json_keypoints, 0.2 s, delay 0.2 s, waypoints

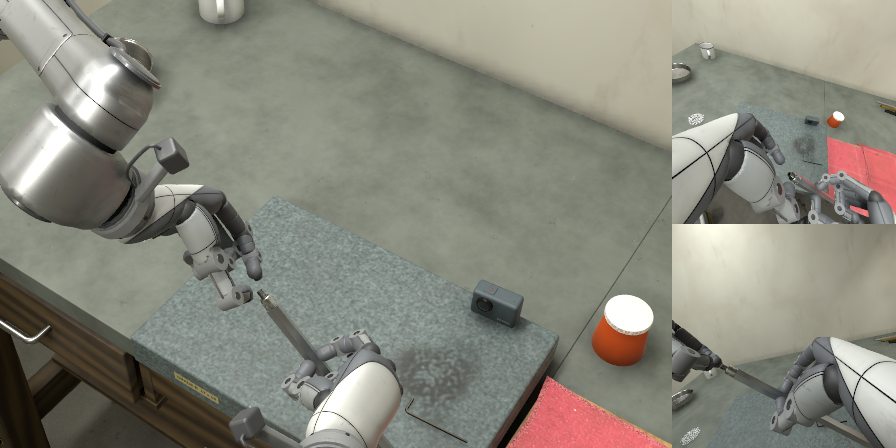R 662 -119 286, -26 76 -59, 86 46 21, 0, tips 18 41 123, 19 62 124, 7 49 67, -11 46 60. L 610 -73 355, 51 -47 -72, -31 -88 36, 14, tips 16 -30 123, 18 -73 123, 7 -47 80, -11 -44 71. Camera 564 -689 1092, 14 67 -73, 98 -18 2
{"right": {"points": [693.7, -210.3, 356.8, 653.8, -123.3, 283.8, 671.1, -114.1, 288.0], "thumb": [18.0, 40.7, 122.8], "index": [19.2, 62.2, 124.3], "middle": [7.2, 48.5, 67.4], "ring": [-10.7, 46.3, 60.5]}, "left": {"points": [549.4, -16.5, 442.0, 604.8, -87.6, 361.1, 615.2, -57.7, 349.0], "thumb": [16.2, -29.6, 122.5], "index": [17.6, -72.6, 123.2], "middle": [6.5, -46.8, 79.8], "ring": [-10.9, -43.7, 70.8]}}

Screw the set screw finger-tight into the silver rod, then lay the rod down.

{"right": {"points": [694.4, -210.8, 356.1, 654.2, -123.4, 283.6, 671.4, -114.2, 288.0], "thumb": [15.0, 70.7, 104.8], "index": [24.2, 36.1, 106.1], "middle": [7.2, 48.5, 67.3], "ring": [-10.8, 46.3, 60.4]}, "left": {"points": [552.8, -17.6, 443.9, 621.1, -83.1, 368.3, 606.8, -63.6, 345.7], "thumb": [16.5, -29.7, 122.6], "index": [17.4, -72.2, 123.1], "middle": [6.2, -47.2, 79.9], "ring": [-10.9, -43.7, 70.0]}}
